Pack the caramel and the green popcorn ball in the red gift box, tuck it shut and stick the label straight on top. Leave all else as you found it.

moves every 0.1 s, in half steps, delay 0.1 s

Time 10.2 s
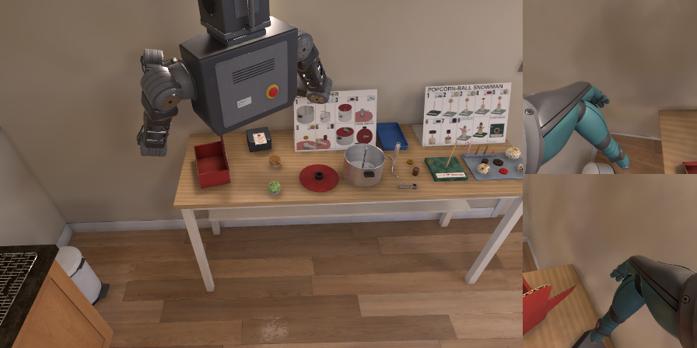C543 R445728628498600503445496584096t515488623i521606624m504606625r487607622e548701591 L370703612500600501555500416096t515512623i521394624m504394625r487393622e383704515

hold
hold
hold
hold
L527504491500502500500t500495501i500505501m500506500r500506500e486498486
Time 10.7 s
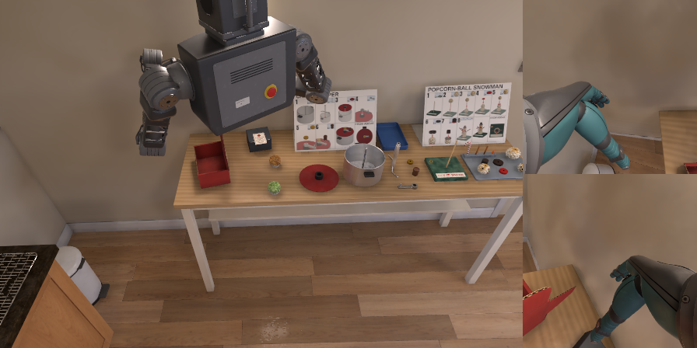C543 R445728628498600503446496584096t515488623i521606624m504606625r487607622e548701591 L369703612500600501555500416096t515512623i521394624m504394625r487393622e383704515

L556508480500504500500t500496501i500504501m500501500e488504475
L582514463499506498500t500480504i500512503m500508500r500508500e511514468
L601516451499508496500t500494500i500506500m500505500r500505500
L609518439496510495500r500504500
L607518433494510496500t500504499i500498499
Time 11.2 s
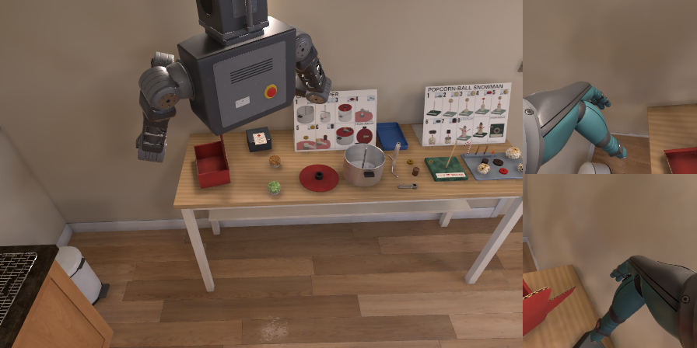C543 R445728628498600503446496584096t515488623i521606624m504606625r487607622e548700591 L389706603502600500550499413080t515499626i521406626m504402625r488402622e387708506

L606518432493512494500t500485501i500507501m500508500
L608518431493514492500t500501500i500499500m500502500
L610518435491514493500i500499499
L611520438491514493500i500496499
L613522448490516491500
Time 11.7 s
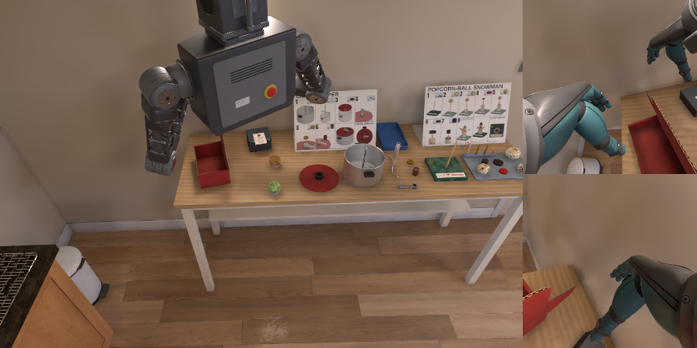C543 R445728628498600503446496584096t515488623i521606624m504606625r487607622e548700591 L418711584506600493539491408080t515500625i521405626m504405625r488403622e397712495

L617526458488520492500e538508491
L621530473490522491500e538506504
L623536485493524492500
L621542501493526494500
L620548514495528493500
